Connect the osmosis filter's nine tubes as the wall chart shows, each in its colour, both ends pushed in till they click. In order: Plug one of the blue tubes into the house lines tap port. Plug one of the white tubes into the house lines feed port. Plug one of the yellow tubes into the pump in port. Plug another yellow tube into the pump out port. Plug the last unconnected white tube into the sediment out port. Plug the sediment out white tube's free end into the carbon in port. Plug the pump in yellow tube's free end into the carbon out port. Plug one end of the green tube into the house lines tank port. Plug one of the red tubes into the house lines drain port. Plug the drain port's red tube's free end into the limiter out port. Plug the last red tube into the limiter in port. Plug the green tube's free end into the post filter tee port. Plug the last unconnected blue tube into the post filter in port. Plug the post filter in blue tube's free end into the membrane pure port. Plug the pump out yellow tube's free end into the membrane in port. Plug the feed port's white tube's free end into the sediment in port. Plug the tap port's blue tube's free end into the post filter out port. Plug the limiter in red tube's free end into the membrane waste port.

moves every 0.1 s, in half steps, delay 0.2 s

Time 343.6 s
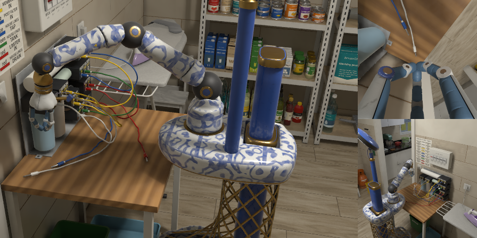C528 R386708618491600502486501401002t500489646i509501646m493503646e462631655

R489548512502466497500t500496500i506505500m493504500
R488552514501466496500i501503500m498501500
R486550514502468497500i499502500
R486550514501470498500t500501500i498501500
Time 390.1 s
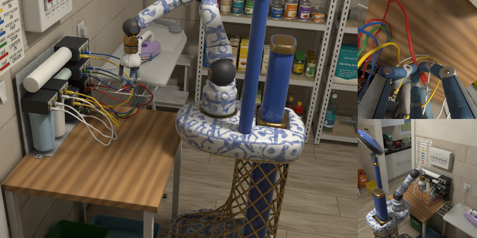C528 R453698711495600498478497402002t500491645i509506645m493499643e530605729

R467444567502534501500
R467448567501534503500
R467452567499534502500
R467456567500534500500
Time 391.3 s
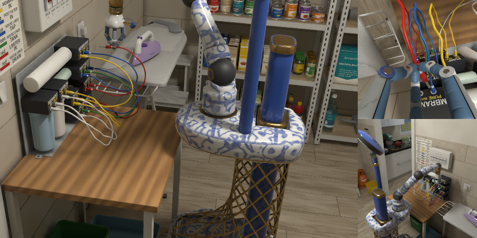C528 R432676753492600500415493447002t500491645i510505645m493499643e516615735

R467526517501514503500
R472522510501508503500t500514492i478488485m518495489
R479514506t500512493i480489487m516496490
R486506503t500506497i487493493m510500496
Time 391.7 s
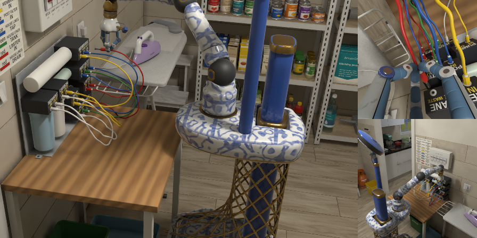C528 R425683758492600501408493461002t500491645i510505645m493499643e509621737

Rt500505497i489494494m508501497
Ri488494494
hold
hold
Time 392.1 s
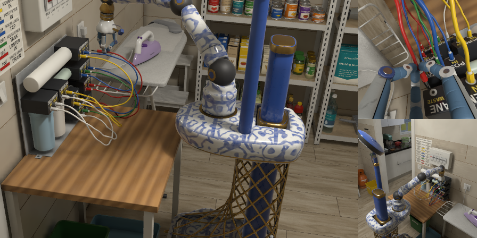C528 R423684759492600501408493461003t500491645i510505646m492499643e507622737

hold
hold
R494498501500496500500t500507496i486493492m510499495
R489496502502494501500t500508496i485492491m511499495
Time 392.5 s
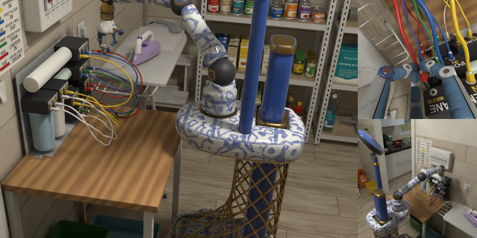C528 R423684759491600501408493461003t500491645i510505646m493499643e507622737

R486496503502492501500
R483494503502492501500
R482496502
R483500503500498500500m511498494
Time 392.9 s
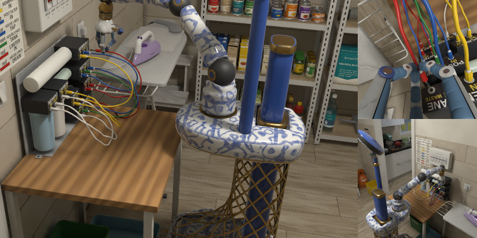C528 R421684759491600502410492457003t500491645i510505646m493499644e504624736

R483498503
R481498504
R482500502
R486500500m510498495
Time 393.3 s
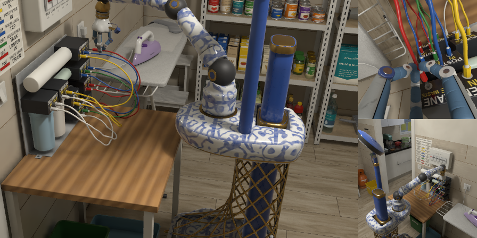C528 R417683760491600501411492455003t500491645i510505646m493499643e500628736

Rt500505497i489495494m505501498
Rt500498500i498500498m497505502
R497500501t500493501i504503500m491509504
R497500501t500493501i504504500m490510504
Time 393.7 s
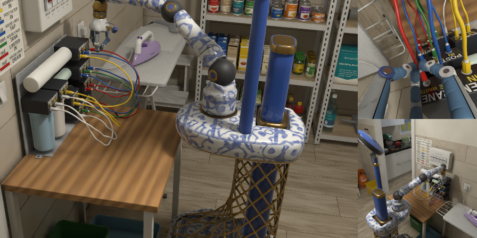C528 R415683760491600502411493455003t500490645i511505646m493499643e498629735

Rt500494501i504504500m490510504
Rt500498501i502502501m494509503
Rm496508501
Rm499506501
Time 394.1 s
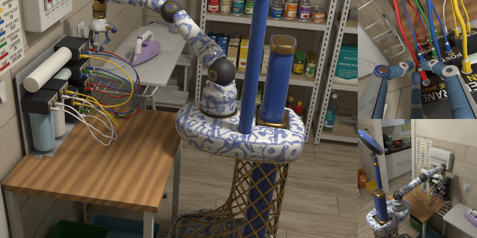C528 R414683760491600502411492455019t500482647i515508646m484507646e497629735

hold
R500500500501500503500m501503501
R503502499502502516500m502503500
R509504497502504530500m503502500e583448526
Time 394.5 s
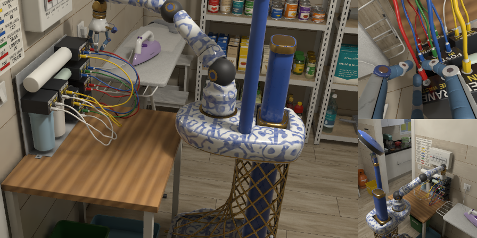C528 R414683760490600502411492455022t500482647i515509647m481511647e498629735

R517502497502506537500e595446523
R515502496502506537500m504500499e590450509
R513504494503506535500m504499499e580456503
R515504496503506535500t500503500i497498500m503498499e574462497
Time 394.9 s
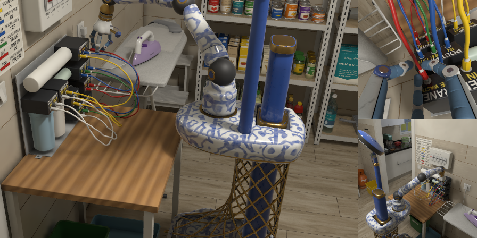C528 R416684760469595505413474459022t500483647i515509647m482513648e517618739

R515504496502504537500t500507497i492495496m509493495
R512504496501504534500
R507502497500502522500t500506497i492496496m510494496
R503500499t500504498i494497497
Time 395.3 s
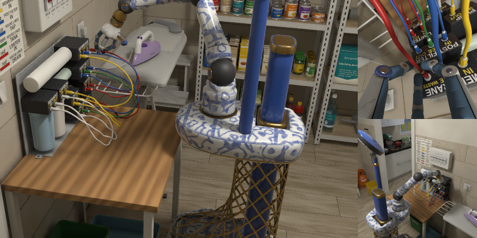C528 R418684759445583510421452461012t500487646i511506645m486509646e531610737

Rt500504498i493496496m506496497
R503500499500500500500t500505498i492495496m507496496
Rt500506497i491494495m508495495
R500498500t500506497i490494494m509495495
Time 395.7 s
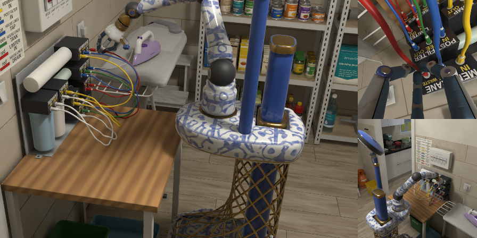C528 R418684759439579510424447462007t500489644i510506645m489506645e532610737

R494498501t500507497i489493494m510494495
R489498502i488492493m511494494
R483496503t500508496i487492492m512494493
R479498503t500510495i486492491m513494492
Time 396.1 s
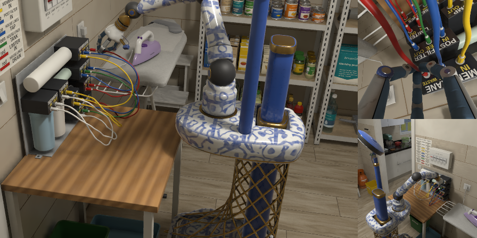C528 R417684759439579510424447462005t500490644i509506645m490505644e531610737

R476498503i485492491m514494492
R473498504t500512494i483492490m514494491
R471500504i482492489
R472500503t500514492i481493488m514496491
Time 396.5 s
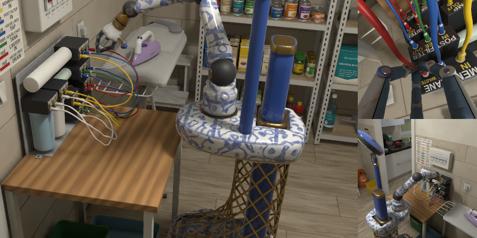C528 R415683760440579510424447462003t500489645i510502644m493500643e528612738

Rt500515492i480492488m515496491
Rt500516491i479492487m516495490
Ri478492486m516495489
Rt500518490i477492485m517495488
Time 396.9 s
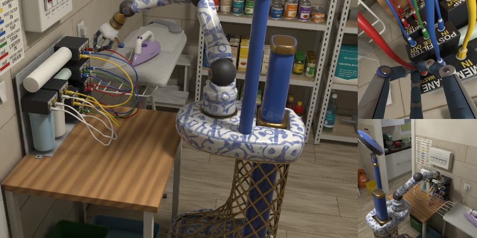C528 R412683760440579510424447462003t500489645i511501644m493500642e527613738

R487502501i476491485m518494488
R486502500t500519489i475491484m518494487
R484500502t500520488i474490483m519493486
R482502502t500521487i473490482m520493485
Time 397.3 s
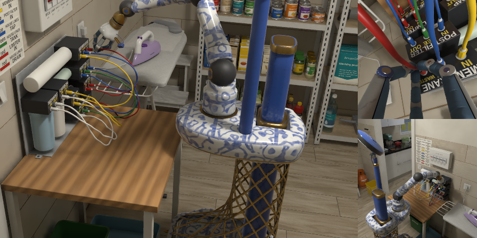C528 R412683760440579510424447462003t500489645i511501643m494499642e526613739

R482502502
R484502502t500522486i472489480m521493484
R488502499
R496502499
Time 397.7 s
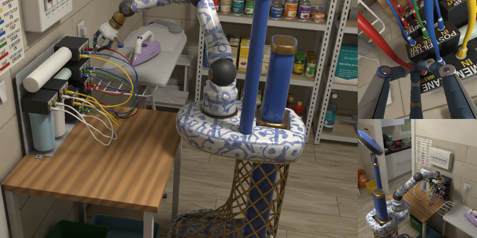C528 R412683761440579510424447462003t500489645i511501643m494498641e526613739

R503502499i472490481m520492484
R504502498t500515491i479494488m514497491
R501502498t500502498i494502498m500504500
Rt500492502i505508503m490510505
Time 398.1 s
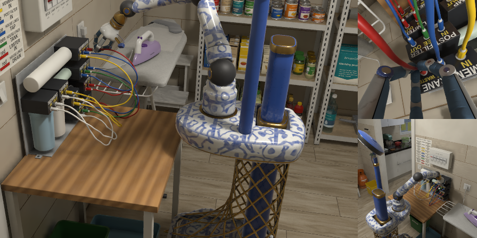C528 R413683760439579510424447462003t500489645i511501643m494499642e527612738

R500498500t500490502i506509503m488511505
R507490497t500490502i507510504m487512506
R515482496t500495501i504505502m490510504
R532468495t500499500i501501501m498502501
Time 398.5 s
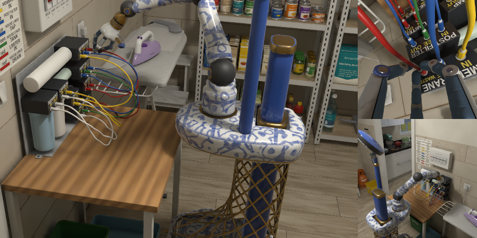C528 R414682760439579510424447462025t500479647i517510647m482510647e528611738

R543456493t500502500i500499500
R553458485t500502499m502498499
R557468475
R564480461
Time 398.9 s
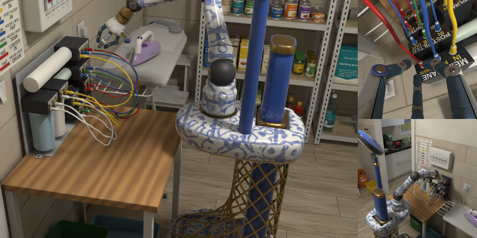C528 R422674758439579510424447462025t500480647i518510647m482511647e537606733

R571492451e564474461
R570500448e566482469
R563502453e557486468
R547504462
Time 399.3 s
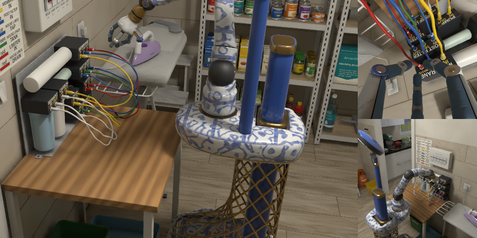C528 R437671748439578511425446462024t500480646i518510647m482510647e552600724

R531502475498500496500
R515500488
hold
hold
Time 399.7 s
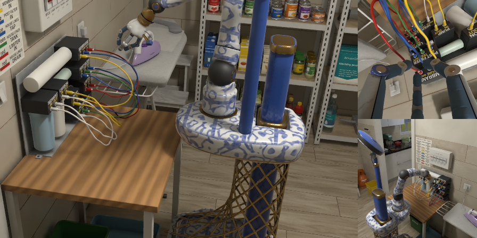C528 R445671742440579511424447462024t500480646i518510647m482510647e558598719

R500500500
hold
hold
hold
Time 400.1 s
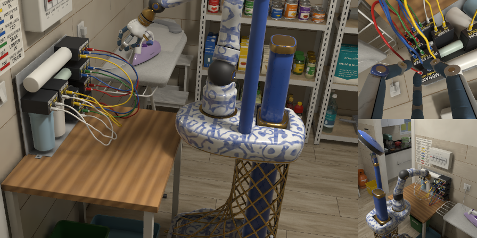C528 R445671742440579510424447462024t500480646i518510647m482510647e558598719

hold
hold
hold
hold
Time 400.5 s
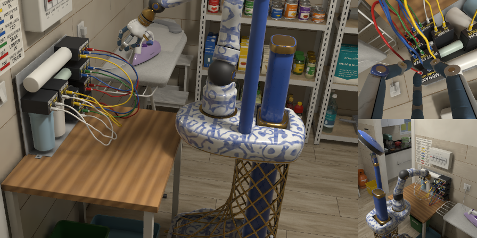C528 R445671742440579510424447462024t500480646i518510647m482510647e558598719

hold
hold
hold
hold
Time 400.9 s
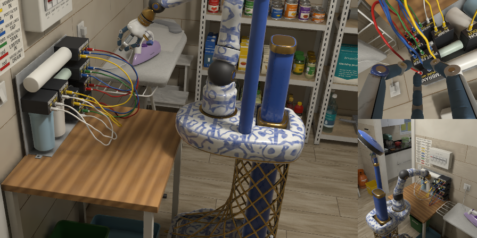C528 R445671742440579510424447462024t500480646i518510647m482510647e558598719

done
